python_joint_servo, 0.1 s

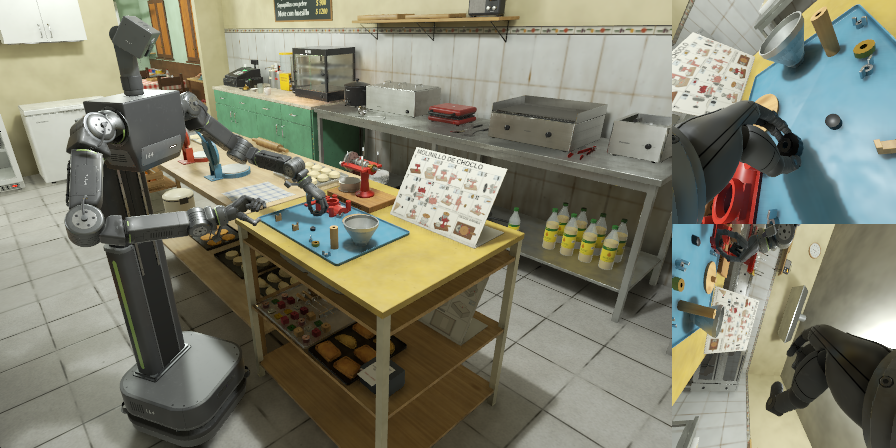R joints 27 45 -58 105 -103 -15 87, 553 -78 219, 97 17 -19, -7 89 45, 26, tips 13 13 91, 13 66 91, 6 37 62, -8 34 56, -18 33 50. L joints 16 43 -24 88 35 -52 18, 545 333 54, 0 0 -100, -100 4 0, 28, tips 13 -18 104, 20 -59 105, 5 -60 105, -8 -35 48, -18 -35 43. Torso joints 897. Base. Camera 1233 -1175 765, -34 84 -42, 93 36 -3
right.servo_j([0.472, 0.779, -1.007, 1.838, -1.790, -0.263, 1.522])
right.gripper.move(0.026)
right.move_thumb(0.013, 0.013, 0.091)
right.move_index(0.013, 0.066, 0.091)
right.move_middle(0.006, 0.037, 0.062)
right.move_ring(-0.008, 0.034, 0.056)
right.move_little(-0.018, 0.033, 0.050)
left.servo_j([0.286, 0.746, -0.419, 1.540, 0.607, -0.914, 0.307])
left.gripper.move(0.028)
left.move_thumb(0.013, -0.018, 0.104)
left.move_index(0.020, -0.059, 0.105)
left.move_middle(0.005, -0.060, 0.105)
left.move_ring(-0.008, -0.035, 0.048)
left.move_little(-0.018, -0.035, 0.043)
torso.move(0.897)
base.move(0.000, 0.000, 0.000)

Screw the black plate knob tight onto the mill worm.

right.move_ring(-0.008, 0.033, 0.056)
right.move_little(-0.018, 0.032, 0.049)
left.servo_j([0.293, 0.765, -0.409, 1.579, 0.622, -0.953, 0.317])
left.gripper.move(0.014)
left.move_thumb(0.015, -0.032, 0.101)
left.move_index(0.019, -0.052, 0.103)
left.move_middle(0.005, -0.053, 0.103)
